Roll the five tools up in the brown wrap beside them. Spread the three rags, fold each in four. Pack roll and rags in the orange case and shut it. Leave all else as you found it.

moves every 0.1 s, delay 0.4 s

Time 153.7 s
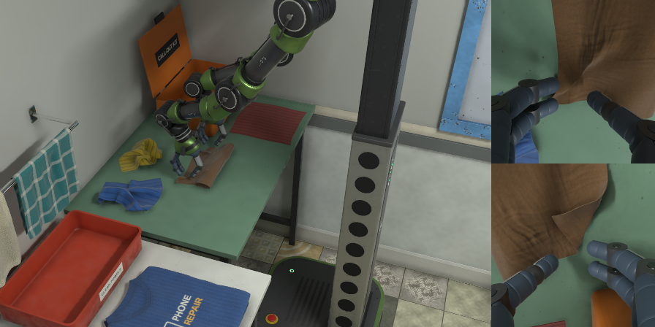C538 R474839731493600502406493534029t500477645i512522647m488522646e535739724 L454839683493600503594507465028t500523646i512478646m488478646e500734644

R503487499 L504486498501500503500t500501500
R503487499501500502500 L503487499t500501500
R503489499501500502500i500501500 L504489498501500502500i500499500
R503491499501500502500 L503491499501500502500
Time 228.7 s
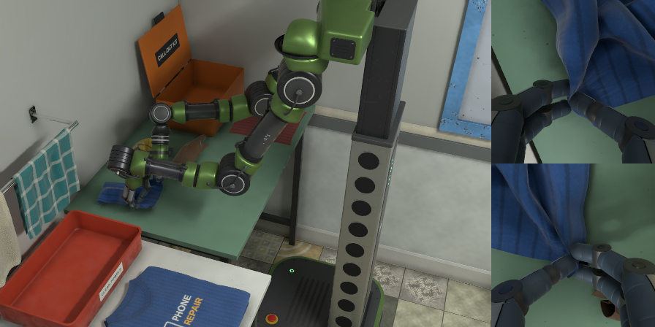C538 R430838674487599505489494599000t500494641i512507643m488506644e520778705 L417838642486599506565505576000t500505640i512491644m488492644e498789617

R519485495500509510500 L520485495505493507500
R519486495500509510500 L520486495506493508500
R519486495499509510500 L520486495506493508500
R518486495499509510500m500486494 L520486495505493508500
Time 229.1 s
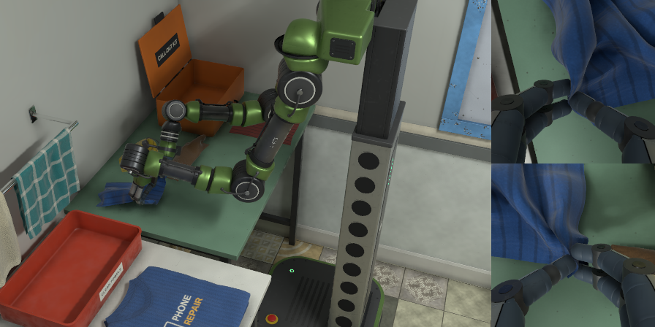C538 R435833672477597508502493600000t500494641i512507643m488506644e531786705 L422833640477597510557505582000t500505641i512492645m488492644e508794615

R518486494500509510500 L520486495505493508500
R519486494500509510500 L520486495505494508500
R519486494500509510500 L520486495506494508500
R519486495500509510500t500517491 L520486495506494508500
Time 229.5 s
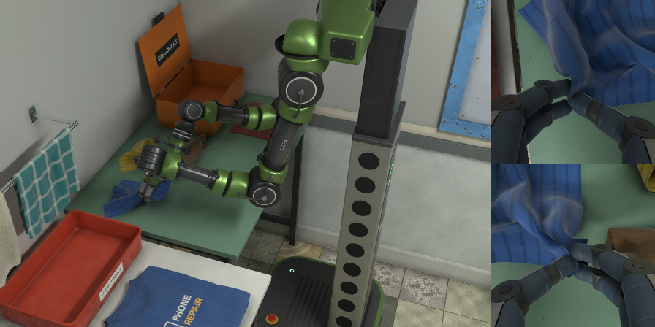C538 R441828670466593510514494599000t500494641i512507643m488506644e542792705 L428828638467593514549504587000t500505641i512492645m488492644e520798613

R518486495500509510500 L519486495505493507500
R516488496500507508500 L517489496504494506500
R512491497499506506500i500487494 L513491498503496505500
R507495498499503504500 L508495499502498503500
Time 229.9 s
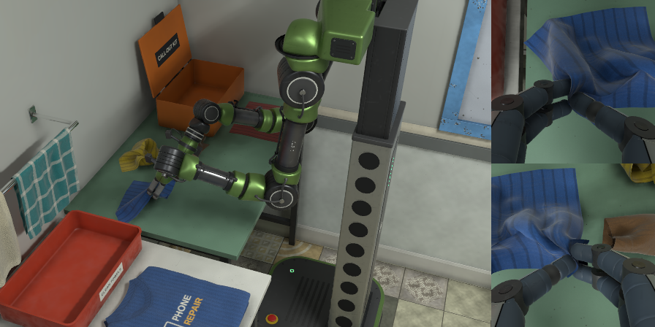C538 R447823668456589515526497597000t500494642i512506643m488506644e553796706 L435823636457589517542503591000t500505641i512492645m488492644e532800612

hold
hold
hold
hold
